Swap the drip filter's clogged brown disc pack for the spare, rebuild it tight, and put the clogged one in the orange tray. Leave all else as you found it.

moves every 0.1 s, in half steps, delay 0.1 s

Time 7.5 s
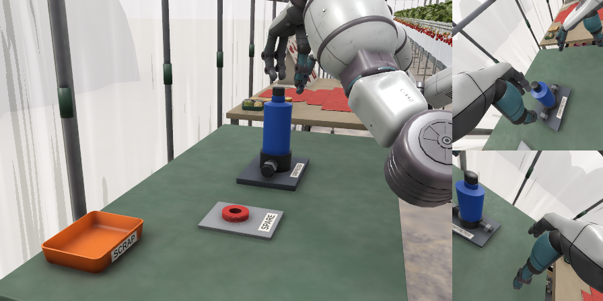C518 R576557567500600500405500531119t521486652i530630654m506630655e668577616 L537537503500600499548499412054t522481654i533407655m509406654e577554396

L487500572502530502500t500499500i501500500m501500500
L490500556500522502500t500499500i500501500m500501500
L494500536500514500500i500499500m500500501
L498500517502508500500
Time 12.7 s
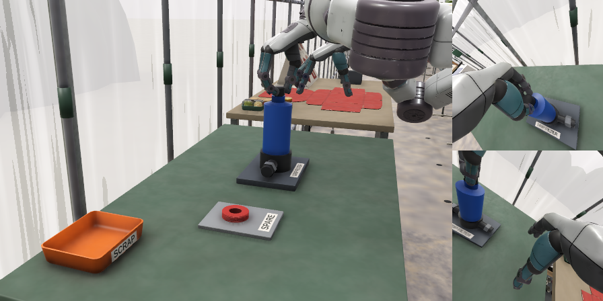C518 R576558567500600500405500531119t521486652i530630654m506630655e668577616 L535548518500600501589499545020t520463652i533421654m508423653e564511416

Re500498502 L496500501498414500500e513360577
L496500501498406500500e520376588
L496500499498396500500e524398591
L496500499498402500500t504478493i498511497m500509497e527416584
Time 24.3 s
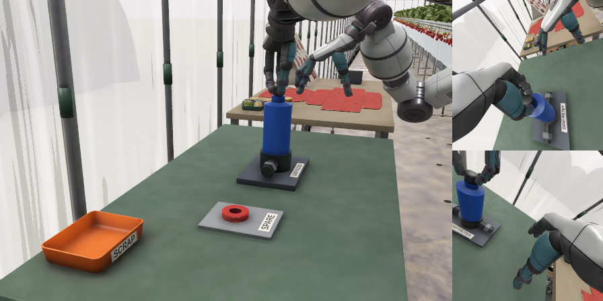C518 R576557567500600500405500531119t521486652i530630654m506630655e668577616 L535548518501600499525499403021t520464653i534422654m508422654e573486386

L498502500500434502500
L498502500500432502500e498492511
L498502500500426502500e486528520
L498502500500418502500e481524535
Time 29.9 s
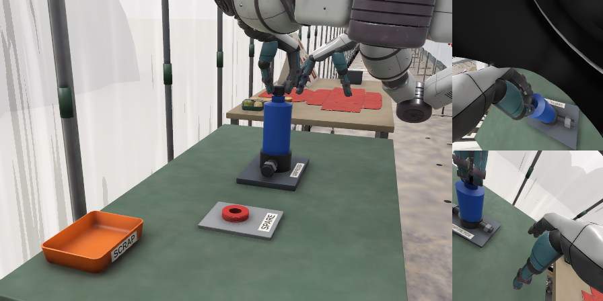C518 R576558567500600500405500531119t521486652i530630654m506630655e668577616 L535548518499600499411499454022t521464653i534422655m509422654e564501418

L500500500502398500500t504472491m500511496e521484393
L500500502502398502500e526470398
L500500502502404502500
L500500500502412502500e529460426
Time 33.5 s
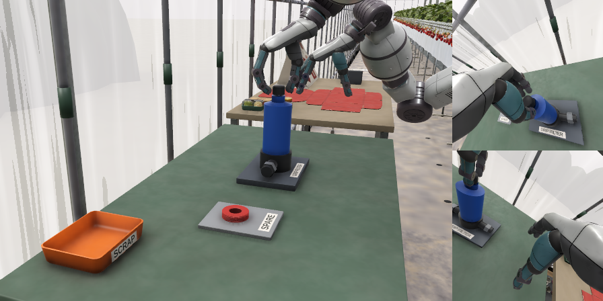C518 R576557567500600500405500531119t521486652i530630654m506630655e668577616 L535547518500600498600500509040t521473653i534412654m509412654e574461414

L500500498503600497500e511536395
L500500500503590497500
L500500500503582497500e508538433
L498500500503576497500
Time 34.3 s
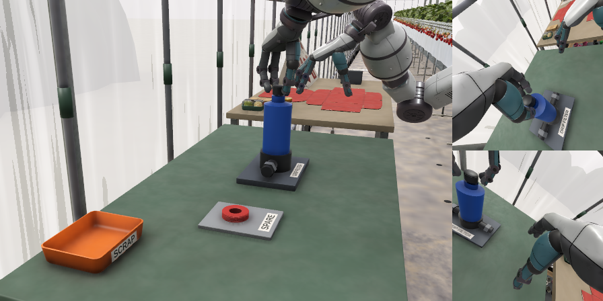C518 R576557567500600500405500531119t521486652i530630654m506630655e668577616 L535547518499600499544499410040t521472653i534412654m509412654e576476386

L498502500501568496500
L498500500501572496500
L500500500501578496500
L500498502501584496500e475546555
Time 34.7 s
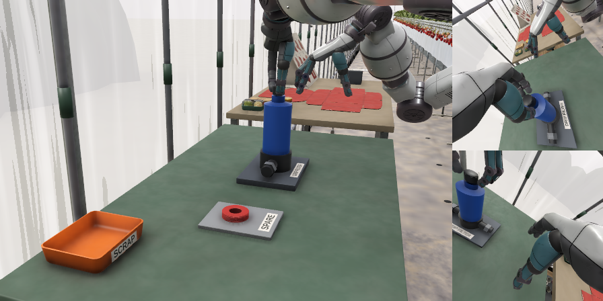C518 R576557567500600500405500531119t521486652i530630654m506630655e668577616 L535547518499600499494499400040t521472653i534412654m509412654e572490388

L500500502501592496500
L500498502500600498500e472532594
L500502502500604498500
L501498504499602496500t500499500i500501500m500501500e479508617
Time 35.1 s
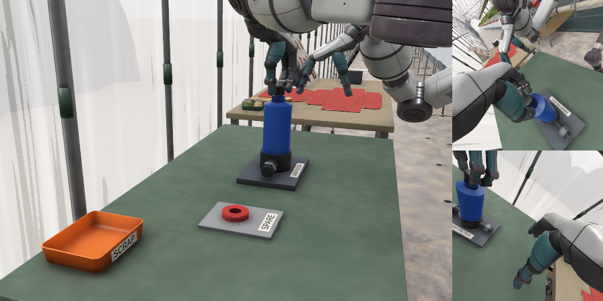C518 R576558567500600500405500531119t521486652i530630654m506630655e668577616 L535548518499600500440499420040t521472653i534412654m509412654e567499401

L501498504497584497500t500496500i500504500m500505500
L500496502498560498500t500492500i500508500m500508500
L502500500498534498500t500490500i500510500m500510500
Lt500498500i500501500m499501500
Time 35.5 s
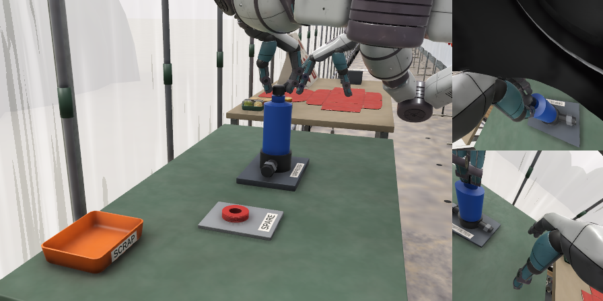C518 R576558567500600500405500531119t521486652i530630654m506630655e669576616 L535547518499600501404500471029t521467653i534418654m510418654e564501420

Lt501491498i499503499m499503499
Lt502481494i498508497m499507496
Lt503475491i498512496m500511495
L502498500500486500500t502476492
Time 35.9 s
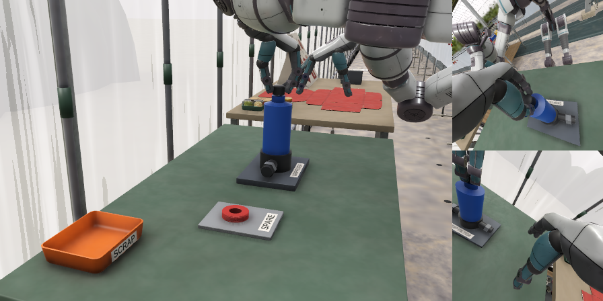C518 R576558567500600500405500531119t521486652i530630654m506630655e669576616 L534548518500600500404500473023t522464653i533419654m509421654e564501422

L504498499500468500500t502475492i498513496m500511496e501496467
L504498499500440500500
L502498500500414500500e514492405
L502498500500400500500
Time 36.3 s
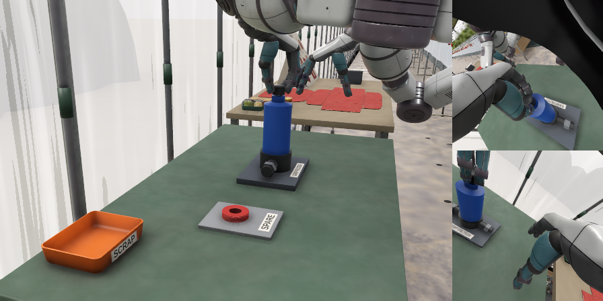C518 R576558567500600500405500531119t521486652i530630654m506630655e668577616 L535548518499600499412499452022t520464652i533421654m509421653e564501415

L502498500502396500500e527476390
L502498502502400502500
L500498502502408502500e528458424
L500500502502416502500
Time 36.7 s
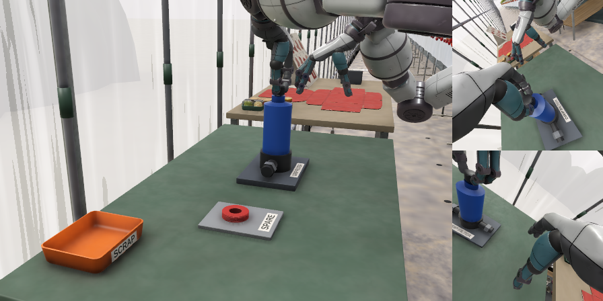C518 R576557567500600500405500531119t521486652i530630654m506630655e668577616 L535547518500600498474498403022t520464652i533421654m509421653e569496395

L500500502502424502500e525448456
L500500500502430502500t505474492i499511497m499511496
L498500500502432502500
L498500500500432502500e516440498
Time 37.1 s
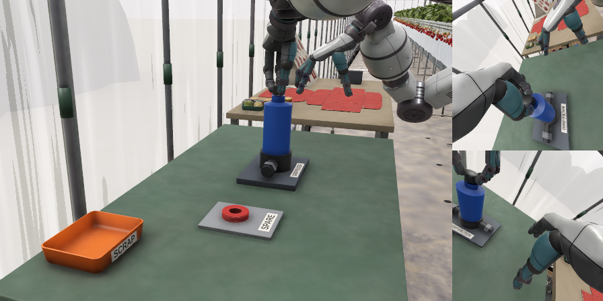C518 R576557567500600500405500531119t521486652i530630654m506630655e668577616 L535547518500600499529499404022t520464652i534421654m509421653e574485386

L498500502500432502500e508458508
L498500502498430502500e493506514
L498500502500424500500e481538525
L498500500500418500500
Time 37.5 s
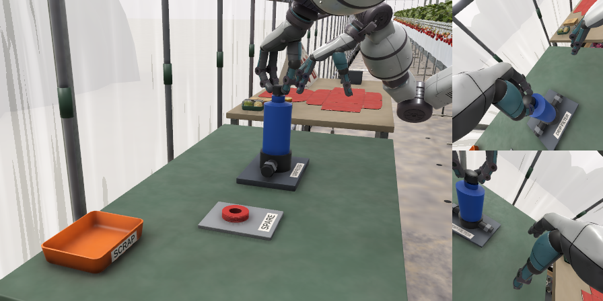C518 R576557567500600500405500531119t521486652i530630654m506630655e668577616 L535547518500600500571499430022t520464653i534421654m509422654e575479386

L498500500498408502500
L498500502497400503500
L497500503497396503500e480474603
L496500501496396501500e484472610
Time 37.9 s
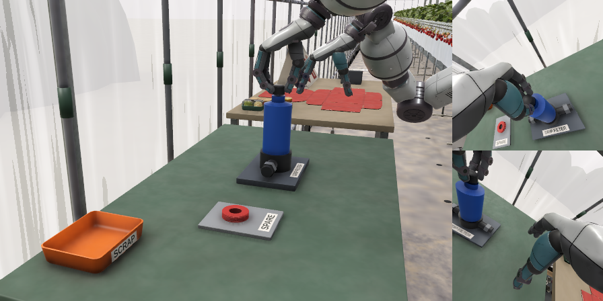C518 R576557567500600500405500531119t521486652i530630654m506630655e668577616 L535547518501600501599499490022t520464653i534421654m509422654e571480398

L498500500496396501500
L498500500496396501500e498462619
L498500500496396501500t506473491e515430622
L498500500496396499500e525424621
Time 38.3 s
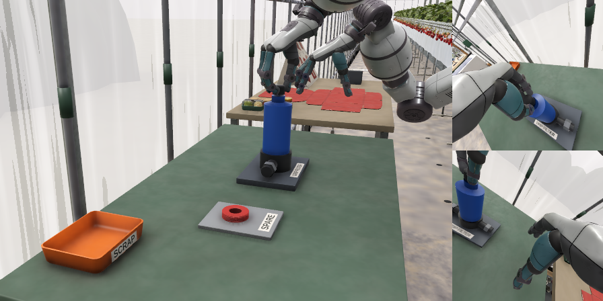C518 R576558567500600500405500531119t521486652i530630654m506630655e668577616 L535547518500600502580499560022t520464653i534422654m509422653e569474419

L498500498496394499500e524448609
L498498498496396499500t505479493i498509497m500508497e522466598
L498498498496416499500t502492498i499503499m500503499e514486571
L498498498498442498500t500501500i500499500m500499500
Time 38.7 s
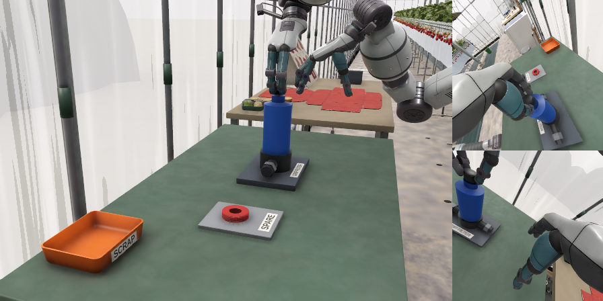C518 R576557568500600500405500531119t521486652i530630654m506630655e668577616 L535547518499600500518500598022t520464653i534422654m509422654e573462441

L500498498500480498500
L500500498500518498500t501500500i500499500m500499500
L500500498500558498500t501500500i500499500e505480474
L500500500500586498500t501501500i500497500m500497500
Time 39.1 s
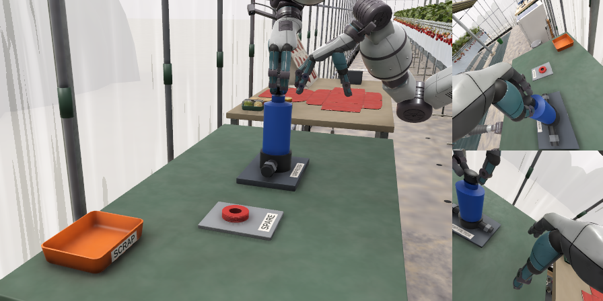C518 R576558567500600500405500531119t521486652i530630654m506630655e668577616 L535547518500600500513500599027t520467653i534420654m509420654e574462445

L502500500500600498500t500505500i500493500m500493500e508470433
L503502497500604498500t500505500m500492500
L502500498500606498500t501504500m500495501e498500400
L502502500502606498500t501501500e490528383
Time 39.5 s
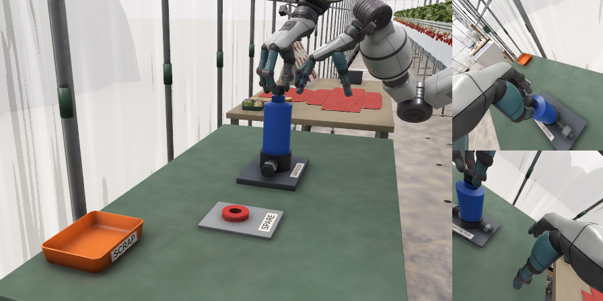C518 R576558567500600500405500531119t521486652i530630654m506630655e668577616 L535547518500600499569501573036t520471653i534415654m509414654e575457433

L502502500502604498500i500499500
L502502498502604500500i500499501e504528380
L502500498503604497500
L502498498503602497500e510540389
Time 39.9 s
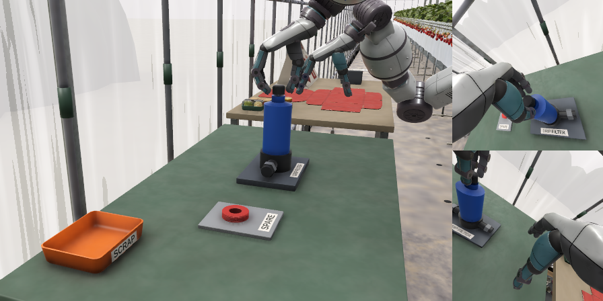C518 R576558567500600500405500531119t521486652i530630654m506630655e668577616 L535547518500600498600500505039t521472653i534413654m509412655e574462410

L500500498503594497500
L498500500503584497500e508538426
L498502500503578497500
L500500500503574497500e501538461
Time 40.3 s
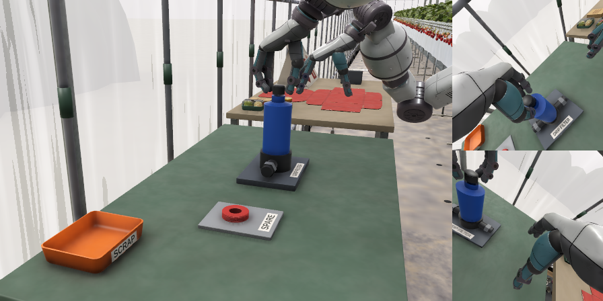C518 R576557567500600500405500531119t521486652i530630654m506630655e668577616 L535547518500600498581499441040t521472653i534412655m509412655e576470392

L500500498502570498500
L498498500502568498500e489564478
L498500500502568498500
L498502500501568496500
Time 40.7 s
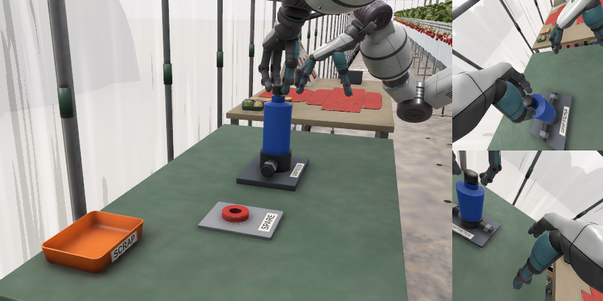C518 R576557567500600500405500531119t521486652i530630654m506630655e668577616 L535547518499600499541499409040t521472653i534412655m509412655e575479386

L500502500501570496500
L500500502501576496500
L500500500502582498500
L500500502502590498500e473544570
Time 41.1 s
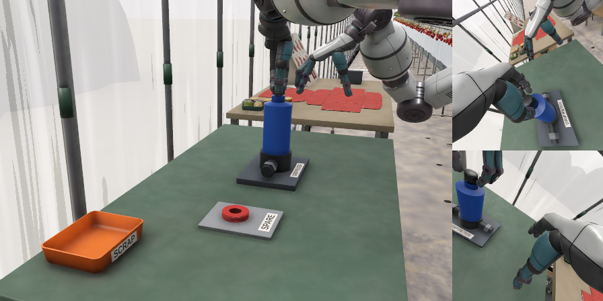C518 R576557567500600500405500531119t521486652i530630654m506630655e668577616 L535547518499600499484499401039t521472653i534412655m509412655e571492389

L500500502499598496500
L501498504499602496500e473520608
L500500502499604496500i500502500m500501500
L500498502500592498500t500496500i500505500m500505500e484506604
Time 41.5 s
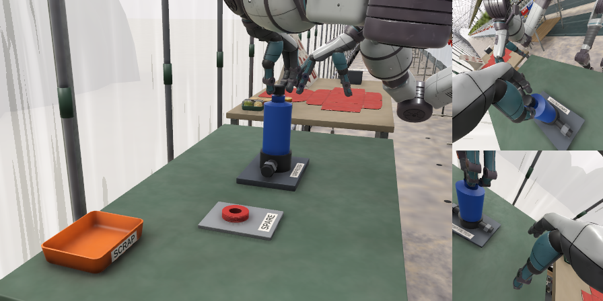C518 R576557567500600500405500531119t521486652i530630654m506630655e668577616 L535547518499600500424499435039t521472653i534412655m509412655e566500405

L500500502498570498500t500493500i500508500m500508500
L500498502498542498500t500490500i500510500m500510500
Lt500489500i500507499m500511499
Lt500499500i499501499m500506499
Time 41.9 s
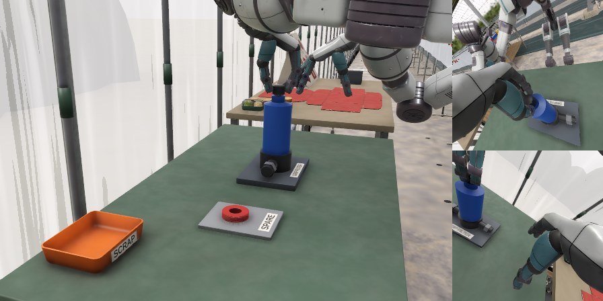C518 R576558567500600500405500531119t521486652i530630654m506630655e668577616 L535547518500600500404500473025t521466653i534420655m509421655e564501422

Lt501494498i499506498m500503498
Lt502484495i498510497m500506496
L500500498500492500500t502478494i498513497m500509496
L500498498500476500500t502481494i498511497e502496473
L502498498500450500500t503480495i498512497
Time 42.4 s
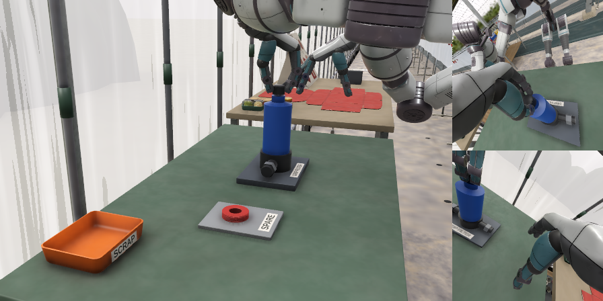C518 R576558567500600500405500531119t521486652i530630654m506630655e668577616 L535547518500600500404500471023t521465653i534421655m509422654e564501422

L502500498500420500500t504478493i498513496m499511496e511494411
L502500498500402500500t504475492i498514496m499512495
L501498496502396502500t504472491i497515495m499512495e523480390
L502500498502400502500
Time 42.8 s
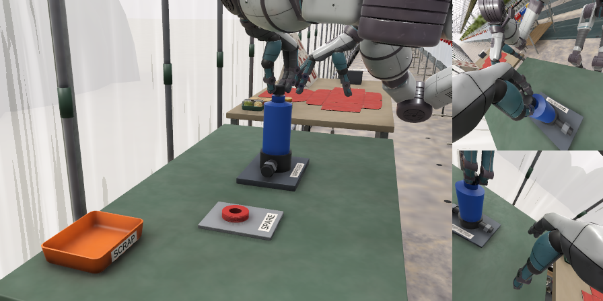C518 R576557567500600500405500531119t521486652i530630654m506630655e668577616 L535547518500600498431498428022t520465653i535422655m509423654e565500407

L502500498502406502500e527462412
L502500498502414502500
L502500498502422502500e527448447
L500500498502426502500
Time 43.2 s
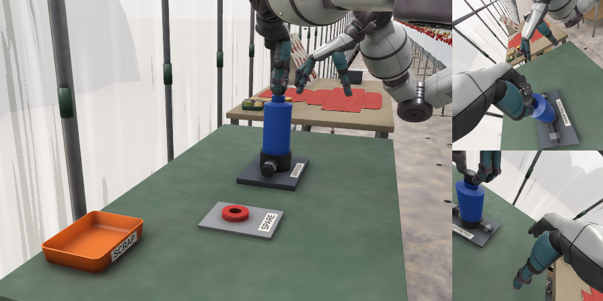C518 R576557567500600500405500531119t521486652i530630654m506630655e669576616 L535547518500600498492498400022t520464653i534422655m509423654e571492390

L500500498502430502500
L500500498500432502500e517440494
L500500500500432502500e511452504
L500500500498432502500e499488513
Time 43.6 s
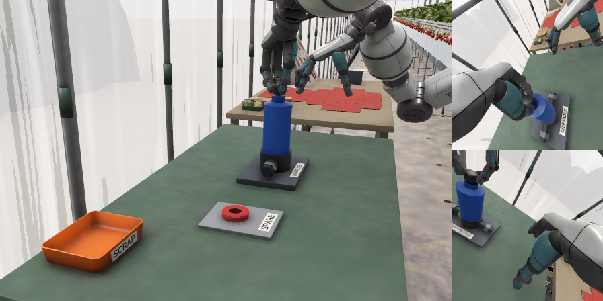C518 R576557567500600500405500531119t521486652i530630654m506630655e668577616 L535547518501600500542499409022t520464653i534422655m509423654e575481385

L500500500498426502500e485532516
L500500500498420502500
L500500500498412502500
L500500500498404502500
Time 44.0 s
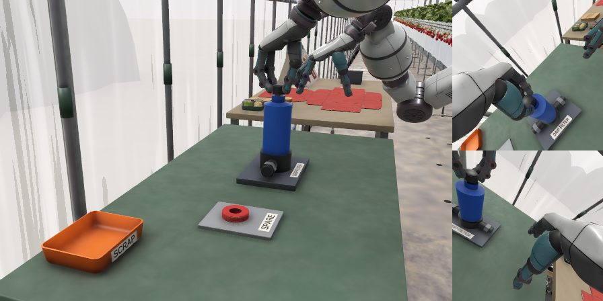C518 R576558567500600500405500531119t521486652i530630654m506630655e668577616 L535547518501600500582500443021t521464653i534422655m509424654e573482389

L498498500498398500500e481472599
L498498500496396501500
L498498502496396501500e485480614
L498498502496396501500e494470618
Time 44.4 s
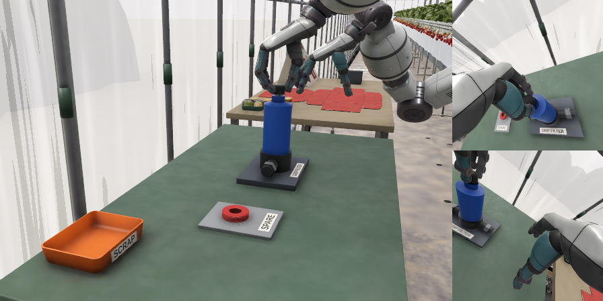C518 R576557567500600500405500531119t521486652i530630654m506630655e668577616 L535547518501600501599499512022t521465653i534422655m509424654e570478406

L498498500496396501500e511436623
L498498500494396501500e521428620
L498498500496396501500e528432615
L498496500496396499500e527450605
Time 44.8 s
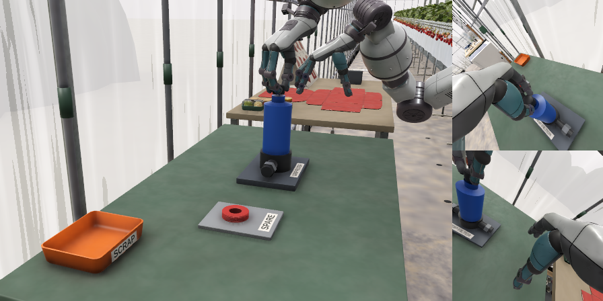C518 R576557567500600500405500531119t521486652i530630654m506630655e668577616 L535547518500600501564499577021t520465653i534422655m508424654e571468429

L498496500498410498500t506472490e517478578
L498496500498432500500
L498494498498458500500
L498492498500482498500
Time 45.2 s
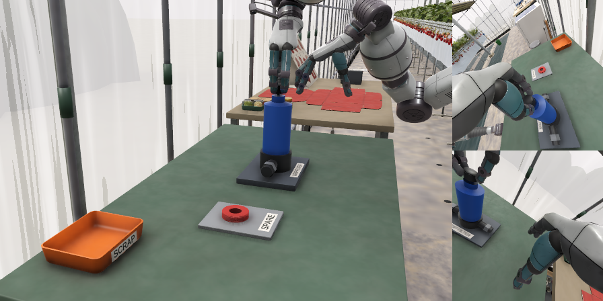C518 R576558567500600500405500531119t521486652i530630654m506630655e668577616 L535546518499600500506500600021t521465653i534422655m508424654e574462445

L498492498
L498494498
hold
hold
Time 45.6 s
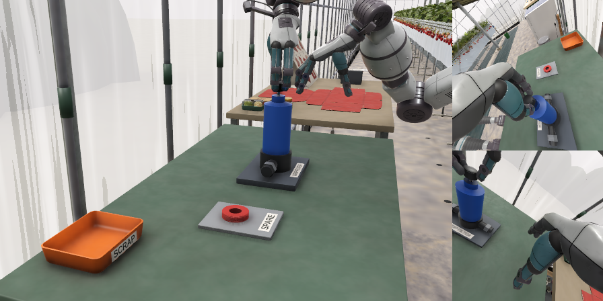C518 R576557567500600500405500531119t521486652i530630654m506630655e668577616 L535545518500600500498500600021t521465653i534422655m508424654e574463446

hold
Re505488511
Re511466530
Re516448544
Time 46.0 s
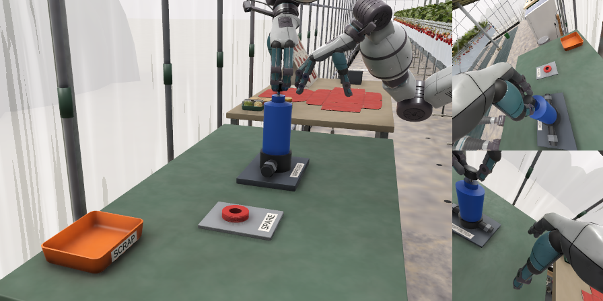C518 R576558567500600500405500531119t521486652i530630654m506630655e668576617 L535545518500600500498500600021t521465653i534422655m508424654e574463446

R498498500e518442545
Re518442543
Re516452535
hold
